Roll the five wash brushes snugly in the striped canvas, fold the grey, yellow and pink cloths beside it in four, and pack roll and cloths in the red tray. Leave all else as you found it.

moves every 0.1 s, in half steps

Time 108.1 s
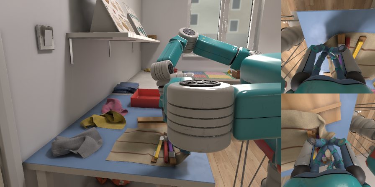C514 R536576427526597496555482419000t500491620i506500618m500504617r493500619e556495488 L537582390508600499419506442000t500503617i507500620m500490621r493500620e525525319

R497498501 L497494497499500497500
R495498502499500497500 L494490495498500495500
R495498502 L491490496499500493500
R495498502500500496500 L491490496499500493500
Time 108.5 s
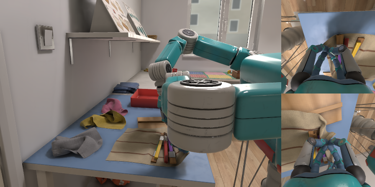C514 R535576428527596495555481419000t500491620i506500618m500504617r493500619e555496488 L536580390512599498419509442000t500502617i507500620m500490621r493500620e525524319

R495498502500500496500 L492492494499500493500
R494500504499500497500 L491492496499500493500
R494500504499500497500 L488492497498500495500
R494498504500500496500 L488492497498500495500
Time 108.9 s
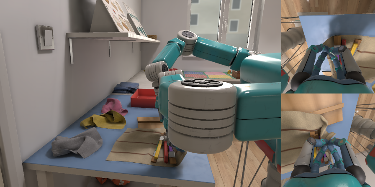C514 R533577428530595495554478419001t500491620i506500618m500504617r493500619e555498488 L533579389517599497419512442000t500502617i507500620m500490621r493500620e525524318

R494498504500500496500 L488494497498500495500
R494500504499500497500 L488496497499500493500
R494500504499500497500 L490496498499500493500
R496500505500500496500 L488496497499500493500
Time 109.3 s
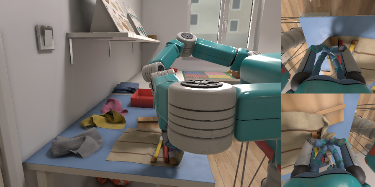C514 R532577429533594494554476419001t500491620i506500618m500504617r493500619e554500487 L531578388522597496420516442000t500502617i507500620m500490621r493500620e525525318

R496500505500500496500 L488496497499500493500
R494500504 L488498497498500495500
R494500504499500497500 L488500497498500495500
R496502505500500496500 L488500497498500495500
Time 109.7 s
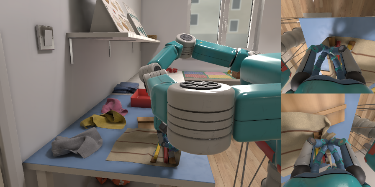C514 R530578429535593494553474419001t500491620i506500618m500504617r493500619e554502487 L528579388527596495421519442000t500502617i507500620m500490621r493500620e525525319

R496502505500500496500 L487500499499500493500
R496502505500500496500 L487500499499500493500
R495500506 L488500497498500495500
R495502506499500497500 L488502497498500495500
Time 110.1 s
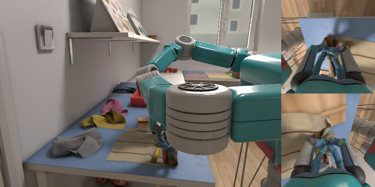C514 R529578430538592493552472419001t500490620i506500618m500504617r493500619e553504487 L525579388531595495422522442000t500502617i507500620m500490621r493500620e525526320

R495502506500500496500 L488502497498500495500
R495502506 L488502497498500495500
R495502506502500496500 L488502497498500495500
R498502505 L488502497498500495500
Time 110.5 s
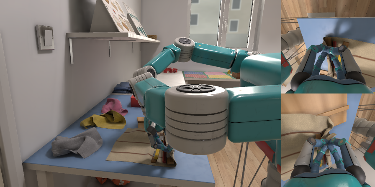C514 R528579430541591493551470420001t500490620i506500618m500504617r493500619e552506486 L523580389536593494423526442000t500502617i507500620m500490621r493500620e525527322

R498500505501500498500 L493502497497500497500
hold
hold
hold
R498500505500500496500 L493498497498500495500
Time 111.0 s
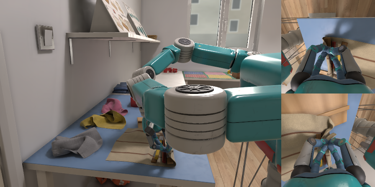C514 R528580430541591492551470420001t500490620i506500618m500504617r493500619e552506485 L522580389537593493423526442000t500502617i507500620m500490621r493500620e525528323

R492502508500500491500 L488500497498500490500
R488502508500500491500 L486502498497500488500
R489502506500500491500 L486504498497500488500
R490504507500500491500 L486504496496500489500
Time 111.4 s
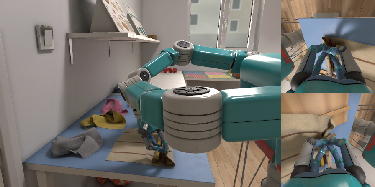C514 R525580431547588491549466420001t500490620i506500618m500504617r493500619e551510483 L519581389545589492426532441000t500502617i507500620m500490621r493500620e524529327

R491506509500500491500 L486504496498500490500
R491506509500500489500 L486506496498500490500
R491506509500500489500e496514481 L486508496497500488500
R494508508500500491500e495514482 L487510494495500487500m500527480
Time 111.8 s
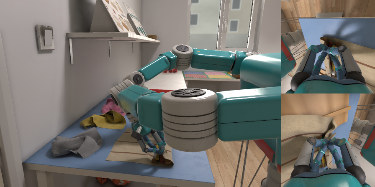C514 R523582431554584490546461420001t500490620i506500618m500504617r493500619e550514480 L517582390552585491429538441000t500502617i507500620m500490621r493500620e525531331

R494506508501500492500 L487508494496498489500e502500521
R496504509 L492504494e499494513
R496500509 L494500495498500499500t500492495m500526482r523500483
R497498507 L496498494t500493496i479500486m500524484r521500485
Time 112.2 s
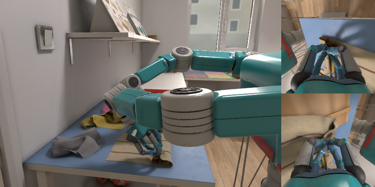C514 R522583432557582490545459421001t500490620i506500618m500504617r493500619e549517477 L515584390557582491431541440000t500502617i507500620m500490621r493500620e525531335

R497498507t500515491i482500487m500484488r520500485 L494496493t500494496i480500486m500523484r520500485
R497498507t500513492i484500489m500486490r518500487 L494496493t500498499i486500491m500518490r515500491
R497498507t500512493i485500490m500487491r517500488 L495498496t500507503i498500498m500504497r502500498
R497496507t500508495i490500494m500492495r512500492 L495498496t500513505i507500502m500495501r493500502
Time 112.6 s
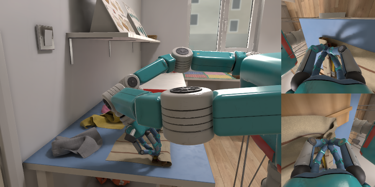C514 R521583432556582490545459421001t500490620i506500618m500504618r493500619e549517476 L514583390557582491431541440001t500504618i508500621m500490622r492500621e525531336

R497496507t500499500i502500501m500504502r499500500 L495498496t500513505i509500502m500493501r490500502
R497496503t500492502i511500504m500513505r490500503 L496496498t500511504i509500502m500489503r491500502
R497496501t500490503i513500505m500515506r488500504 L497496501t500506501i507500501r493500501
R496496498t500490502i513500503m500514504r487500503 L497496501t500505501i506500501m500495501r495500501e499490506
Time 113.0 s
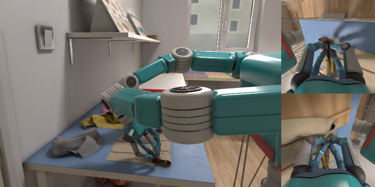C514 R520583433557582491545460420016t500484622i514500622m500513621r486500622e549517476 L513583389557582490431540440021t500517623i517500623m500483623r483500623e525531336

R496496498i508500502r492500502 L497496501t500504500m500496500r496500500
R498496499t500496500i505500500m500505500r495500500 L496494500t500504500i505500500m500496500r496500500
R497496501t500497500i504500500m500504500r496500500 L496494500t500504500m500496500r496500500
R497490501500500504500t500496500i504500500m500504500r496500500 L497490503502500505500t500505500i505500500m500495500r495500500
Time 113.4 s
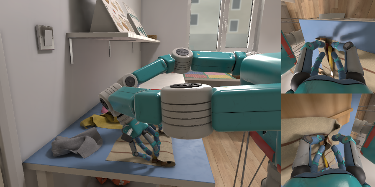C514 R519583433556582491545460420031t500477623i522500623m500522623r478500623e549518475 L512583389557582490431540440030t500522623i522500623m500478623r479500623e525529337

R498486499502500510500t500496500i504500500m500504500r496500500 L497484503502500510500i504500500m500496500r495500500
R498482499502500514500t500496500i505500500m500505500r495500500 L498480504502500514500t500505500i505500500m500495500r495500500
R498482499502500514500t500496500 L500480504502500514500i504500500m500496500r496500500
R498482499501500513500t500495500i505500500m500505500r495500500 L501480507503500512500t500505500i505500500m500495500r495500500
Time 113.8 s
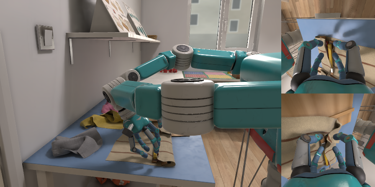C514 R518580433549587492548465420041t500473623i527500623m500527623r473500623e549513478 L511580390549587492428535441041t500527623i527500623m500473623r473500623e524526335

R503482499501500513500i504500500m500504500r496500500 L504480506503500512500i504500500m500496500r496500500
R505482498503500512500t500495500i506500500m500505500r495500500 L508482508501500513500t500505500i506500500m500494500r494500500
R506482496503500512500m500504500r496500500 L509482509501500513500m500496500
R509484495503500512500t500495500i506500500m500506500r494500500 L509484509503500512500t500505500i506500500m500494500r494500500
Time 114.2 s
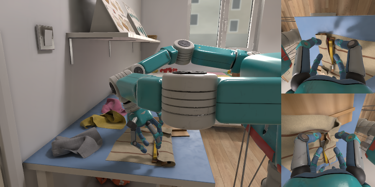C514 R518577433541591493551471419051t500467623i532500623m500532623r468500623e551508481 L511576392541591493425529441051t500532623i532500623m500468623r468500623e524522332

R509484495502500514500 L511486509503500512500m500496500
R511486496502500514500t500495500i505500500m500506500r494500500 L513486510503500512500t500505500i505500500m500494500r495500500
R511486496503500512500i504500500e508470506 L513486510503500512500m500496500
R511486494501500512500t500495500i505500500m500505500r495500500 L511486509503500512500t500505500i505500500m500495500r495500500
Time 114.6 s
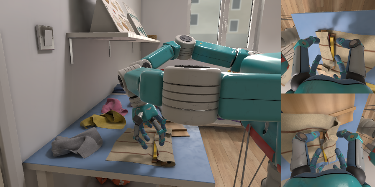C514 R520575432532595495554478419062t500462623i537500623m500538623r462500623e553502484 L513574394532595495422523442061t500537623i537500623m500463623r463500623e524520330

R514488493501500512500i504500500m500504500r496500500 L513486510501500513500
R515490496501500512500t500495500i506500500m500506500r494500500 L515488511501500513500t500506500i506500500m500494500r494500500
R515488496502500514500i504500500m500504500r496500500 L516490509503500512500t500504500i504500500m500496500r496500500
R514488493502500514500t500494500i506500500m500506500r494500500 L514490508503500512500t500506500i506500500m500494500r494500500
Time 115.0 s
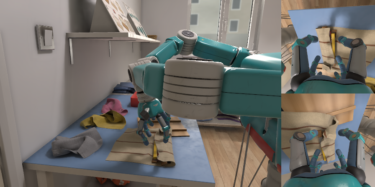C514 R522573431523597496556484419072t500457623i543500623m500543623r457500623e555497486 L516572397523597496420516442072t500543623i542500623m500458623r458500623e524517329

R514490493501500512500t500496500m500504500r496500500 L514488508501500512500
R510494498501500507500 L510492507501500507500
hold
hold
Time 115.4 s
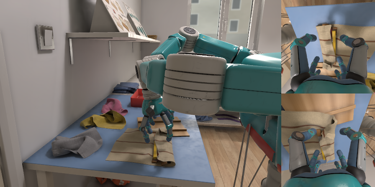C514 R524572430517598497557488418079t500454623i546500623m500546623r454500623e556494487 L517571398517598497420512442079t500547623i546500623m500454623r454500623e524515329

hold
R501502492500500504500t500497500i503500500m500503500r497500500 L506502496500500504500t500503500i503500500m500497500r497500500
R502506486501500507500t500496500i504500500m500504500r496500500 L510508491501500507500t500504500i504500500m500496500r496500500
R505510485503500508500t500494500i505500500m500506500r494500500 L513512490503500508500t500505500i506500500m500494500r494500500
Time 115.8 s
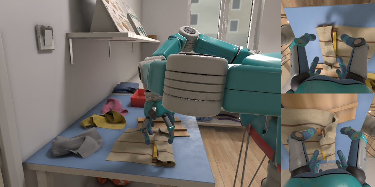C514 R524573429514599498557490418085t500451623i549500623m500549623r451500623e556494486 L518573397514599498419510442085t500549623i549500623m500451623r451500623e525515328

R504512486500500509500t500497500m500504500r496500500 L510512491503500508500i504500500m500496500r496500500
R503514488500500509500t500495500i506500500m500506500r494500500 L510514493500500509500t500505500i506500500m500494500r494500500
R505514489500500509500t500497500i504500500m500503500r497500500e499496488 L509514495500500509500t500503500i503500500m500497500r497500500
R504514491502500510500t500494500i506500500m500506500r494500500e499492487 L508514497502500510500t500506500i506500500m500494500r494500500
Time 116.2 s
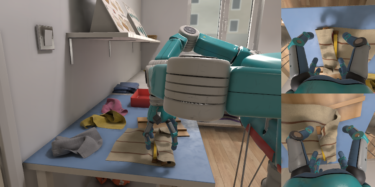C514 R524577426508600499558494418095t500446623i554500623m500554623r446500623e555493484 L520576396508600499419505442095t500554623i554500623m500446624r446500623e525516325

R503514493502500510500t500497500i503500500m500503500r497500500 L506514496502500510500t500503500i503500500m500497500r497500500
R502516495501500507500t500494500i506500500m500506500r494500500 L506514496500500509500t500506500i506500500m500494500r494500500
R502516495501500507500 L505516498501500507500
R502516495501500507500 L503516497502500505500
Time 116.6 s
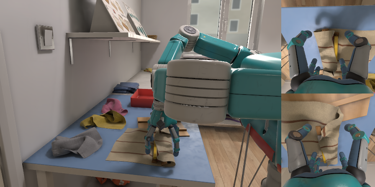C514 R524581425502600500558499418106t500440623i560500623m500559624r441500623e555493482 L520580395502600500418501442106t500560623i559500623m500441624r441500623e525517324

R502516495 L503516497502500505500
R503518497501500503500 L504516500
R501518498 L503516499
R501518498 L503516499
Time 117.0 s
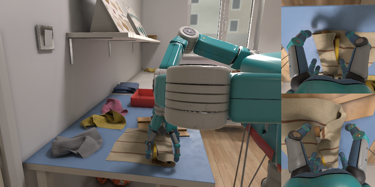C514 R524585424500600500558500419108t500439623i560500623m500560623r440500623e554495481 L521584395500600500419500442107t500561623i560500623m500440624r440500623e525519323

R501516498 L503516499
R503516499 L503516499
R503516499e498504495 L503514499
L500508500
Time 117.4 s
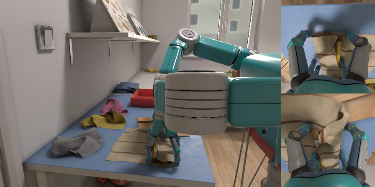C514 R525589424500600500558500419108t500439623i560500623m500560623r440500623e553497480 L521588395500600500418500442107t500561623i560500623m500440624r440500623e524521323

R500500500
hold
hold
Rt500502500i498500500m500498500r502500500 L503498499t500498500i498500500m500502500r502500500
Rt500507501i495500501m500495501r505500501 L503498499498502499500t500493501i495500501m500505501r505500501
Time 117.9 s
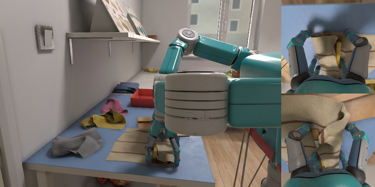C514 R524589424500600500558500419106t500440623i560500623m500560623r440500623e553497479 L521588395500600500418500442106t500560623i559500623m500441624r441500623e524522323

Rt500504500i498500500m500498500r502500500 Lt500495500i498500500m500502500r503500500
R504498500t500503500i497500500m500497500r503500500 L502496501500500500500t500497500i497500500m500502500r503500500
Rt500506500i491500500m500491500r509500500 Lt500495500i491500500m500508500r509500500
Rt500511500i483500500m500484500r516500500 Lt500490500i483500500m500516500r516500500
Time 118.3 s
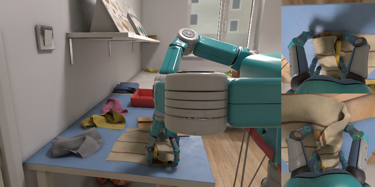C514 R525589424500600500558500419093t500446623i553500624m500553624r447500624e553497479 L521588395500600500418500442094t500553623i553500624m500446624r447500624e524522324

R500496500t500513500i482500500m500482500r518500500 Lt500488500i482500500m500518500r518500500
Rt500512499i484500499m500484499r516500499 Li489500499m500511499r511500499
Rt500508499i491500498m500490498r509500498 Lt500506500i510500499m500492499r491500499
Rt500501500i503500499m500501499r498500499 Li515500499
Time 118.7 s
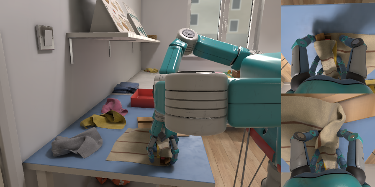C514 R525589424500600500558500419067t500460623i537500623m500540623r461500623e553497479 L521588395500600500418500442079t500547624i546500623m500455624r455500623e524522324

Rt500502501i503500500m500500499r499500500
Rt500502500m500499500 Li505500500r495500500
Rr501500500
Rt500501500 Lt500498500i496500500m500501500r502500500
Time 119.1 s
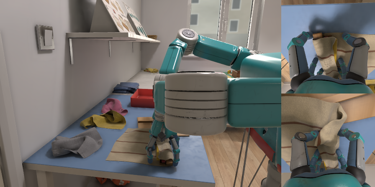C514 R525589424500600500558500419066t500461623i540500623m500541623r459500623e553497479 L521588395500600500418500442092t500553623i555500623m500447623r447500623e524522324

Rt500497500i502500500m500501500r499500500 Lt500494499i494500500m500506500r507500500
Rt500492500i507500500m500506500r494500500 Lt500498500i497500500m500502500r502500500
Rt500489500i510500500m500510500r490500500 Lt500497500i496500500m500505500r505500500
Rt500490500i509500500 Lt500502500i501500500m500498500r498500500
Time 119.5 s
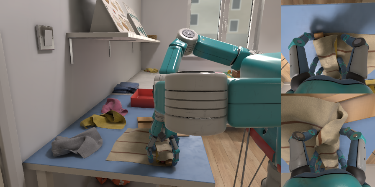C514 R525589424500600500558500419081t500453623i547500623m500547623r453500623e553497479 L521588395500600500418500442084t500549623i550500623m500451623r451500623e524522324

R503498499t500494500 Li501500500
Li501500500r498500500
hold
Rt500502500i499500500m500499500r501500500 Lm500501500r501500500
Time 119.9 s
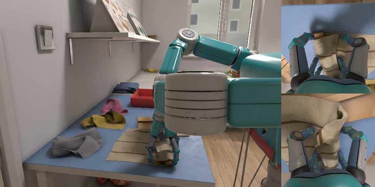C514 R525589424500600500558500419088t500449623i551500623m500551623r450500623e553497479 L521588395500600500418500442088t500551623i551500623m500449623r449500623e524522324

Rt500507500i492500500m500492500r508500500 L500498500t500495500i493500500m500507500r507500500
Rt500512499i485500499m500485499r515500499 Lt500498500i498500500m500502500r502500500
Rt500514499i481500498m500481498r519500498 Lt500495500i493500500m500506500r506500500
Rt500511499i485500498m500485498r515500498 Lt500499500i498500500m500501500r501500500
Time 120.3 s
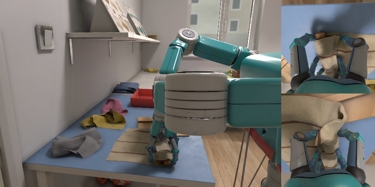C514 R525589424500600500558500419062t500462622i536500622m500537622r463500622e553497479 L521588395500600500418500442080t500547623i547500623m500454623r454500623e524522324

Rt500494501i507500501m500508501r492500501 Lt500499500i495500500m500505500r505500500
Ri513500501m500512501r489500501 Li501500500m500499500r499500500
Ri516500502m500513501r487500501 Lt500499500i501500500m500499500r499500500
Ri508500500m500506500r495500500 Li501500500
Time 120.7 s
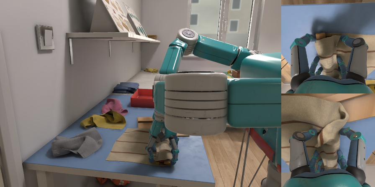C514 R525589424500600500558500419080t500455623i547500623m500548623r453500624e553497479 L521588395500600500418500442079t500546623i546500623m500454623r455500623e524522324

Ri502500500m500501500 Lm500499500
Ri498500500m500498500r502500500
Ri498500500
Rr501500500
Rt500501500i498500500m500498500r502500500 Lt500498500i497500500m500503500r503500500
Rt500507499i491500499m500491499r509500499 Lt500494499i491500499m500509499r509500499
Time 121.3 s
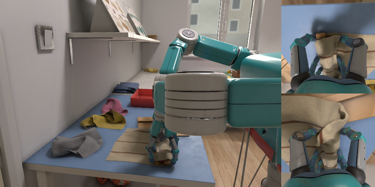C514 R525589424500600500558500419078t500455623i546500623m500546623r454500623e553497479 L521588395500600500418500442077t500545623i545500623m500455623r455500623e524522324

Rt500512498i484500498m500484498r516500498 Lt500498500i497500500m500503500r503500500
Rt500514498i481500497m500481497r519500497 Li500500501m500499500r499500500
Rt500498500i502500500m500501500r498500500 L501498498t500500501i499500500m500499500r501500500
R501498498t500494501i506500501m500505501r495500501 Lt500499500
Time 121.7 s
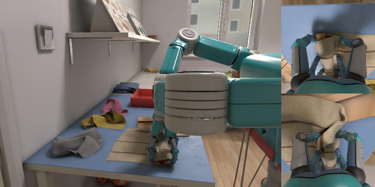C514 R525589424500600500558500418060t500464622i536500622m500537622r463500623e553497479 L521588395500600500418500442072t500543623i543500623m500457623r457500623e524522324

Ri509500501m500507501r493500501 Lm500501500r502500500
Ri507500501m500506501r496500501 Lt500499500
Ri502500500r499500500
Rm500501500
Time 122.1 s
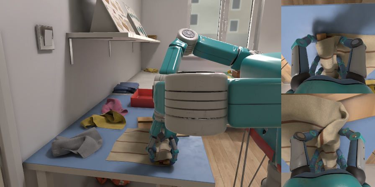C514 R525589424500600500558500419072t500459623i543500623m500544624r458500624e553497479 L521588395500600500418500442070t500542623i542500623m500458623r458500623e524522324

Ri499500500m500498500 Lr502500500
Ri499500500 Li498500500
Rt500502500i497500500m500497500r503500500 Lt500498500i497500500m500503500r501500500
Rt500503500i495500499m500496499r505500499 Lt500496500i494500500m500506500r506500500
R503496499t500502500i498500500m500497500r502500500 Lt500492498i488500498m500512498r512500498
Rt500502500i497500500m500496500r503500500 L501496498t500487497i481500496m500518496r520500496
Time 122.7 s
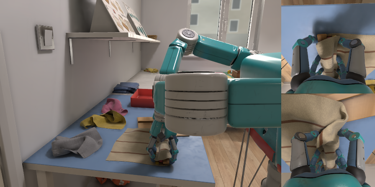C514 R525589424500600500558500419066t500461623i540500623m500540623r461500623e553497479 L521588395500600500418500442060t500537623i538500623m500464622r460500623e524522324

R501498498t500506499i490500499m500490499r509500499 Lt500487497i481500495m500517496r520500495
R501498498t500501500i498500500m500498500r502500500 Li484500496r518500496
Rt500506499i491500498m500491498r508500498 Lt500495500i489500498m500510498r515500497
Rt500509498i484500496m500485496r515500496 Lt500497500i491500499m500508499r513500498
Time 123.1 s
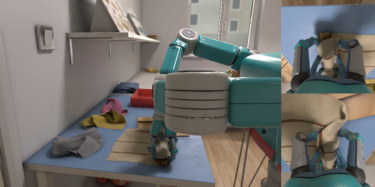C514 R525589423500600500558500418059t500465622i538500623m500537623r463500623e553497479 L521588395500600500418500442050t500531622i533500622m500467622r463500623e524521323

Rt500512497i481500495m500481495r518500495 Lt500498500i493500499m500506499r510500498
Rt500510498i481500496m500482496r519500495 L501502498t500502500i498500500m500502500r506500499
Rt500504500i490500499m500484497r517500496 Lt500504501i501500501m500498501r502500500
R501500498t500504499i492500498m500482496r519500495 Lt500499501i496500500m500504500r505500500
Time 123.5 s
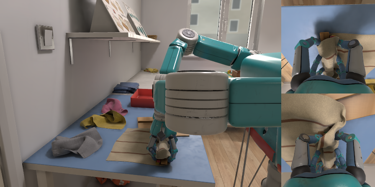C514 R525589423500600500558500418049t500474621i527500621m500536623r464500623e553497479 L521588395500600500418500442053t500533622i533500623m500466623r463500623e524521323

Rt500503500i493500499m500484497r517500496 L501504498t500493499i490500498m500510498r511500498
Rt500501500i496500499m500487497r514500497 Lt500488497i483500495m500517495r517500495
Rt500499501i499500500m500489498r512500498
Rt500503500i494500499m500485497r516500496 L501504498t500490497i482500495m500518495r518500495
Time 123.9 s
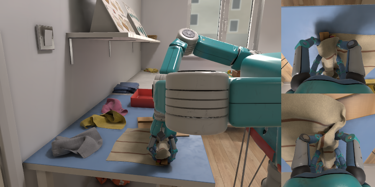C514 R525589423500600500558500418050t500473622i528500622m500536623r464500624e553497479 L520588394500600500418500442049t500530623i533500623m500467623r464500623e524521323

Rt500507498i488500497m500479495r522500494 Lt500489497r519500495
R503500499t500508497i487500496m500478494r523500493
hold
R502502496500500500500t500506498i487500496m500477494r524500493 L501504498
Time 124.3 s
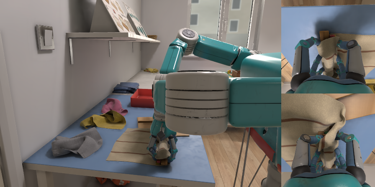C514 R525589423500600500558500418046t500476621i527500622m500536623r464500624e553497479 L520587394500600500418500442049t500530623i533500623m500467623r464500623e524521323

hold
Ri487500495 L502504496
Rt500505498i487500495m500477493 L501506498
R502502496 L501506498i481500494m500520493
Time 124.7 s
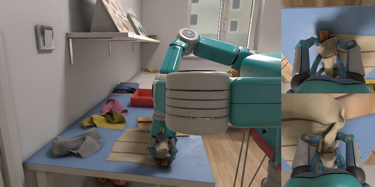C514 R525589423500600500557500418045t500477621i526500622m500535623r464500624e553497479 L520587394500600500418500442049t500528623i533500623m500466623r465500623e525521323

hold
L501506498
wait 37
Rt500504499i488500496m500479494r524500493 Li482500495m500519494
Rt500499500i495500498m500485496r517500495 L500506500t500496498i488500497m500512496r512500497
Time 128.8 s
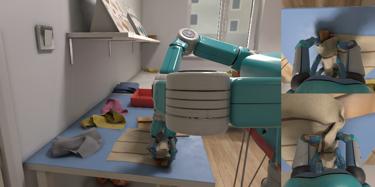C514 R525589423500600500558500418045t500477621i526500622m500535623r464500624e553497479 L520587394500600500418500442049t500528623i533500623m500466623r465500623e525521323

Rt500493502i503500501m500494499r507500498 Lt500503500i497500499m500504499r504500499
Rt500491502i506500501m500498500r503500499 Lt500505501i501500500m500501500r501500500
Rt500491502i507500501r504500499 L502506501t500506501
Rt500495501m500497500r505500499 Lt500505501m500501500
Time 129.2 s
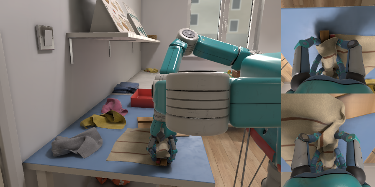C514 R525589422500600500558500418054t500468623i531500623m500535623r463500624e553497479 L520588394500600500418500442054t500533623i534500622m500466623r465500623e525521323

Rt500495500i505500500m500499499r503500498 Lt500504500i502500501m500499500r499500500
Rt500497500i504500500 Lt500502500i503500501
Ri504500500
R501500498m500499500
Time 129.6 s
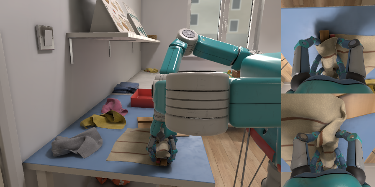C514 R525589422500600500558500418058t500465623i535500623m500536623r463500623e553497478 L520588394500600500418500442058t500536623i534500622m500465623r465500623e525521323

Rt500497500i506500501m500502500r501500499 L502504501t500501500i505500502m500497500r497500501
Rt500496500i506500501r500500499 L501504503i506500502
L501504503502500501500i506500502m500497500
Rt500499500 Lt500501500i505500501r498500500
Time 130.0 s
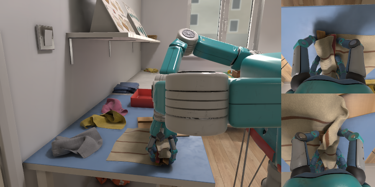C514 R525589422500600500558500418064t500461623i540500624m500539623r464500622e553497478 L520588394500600500418500442062t500537623i540500624m500462623r462500624e524522323

Rt500498500m500503501r496500501 Lt500503500i504500500m500497500r497500500
Rr495500501 L502502501
Rt500495500i503500499m500507500r492500501 Lt500504500i501500499m500496500r496500499
Rt500496500m500505500r491500501 Li499500499
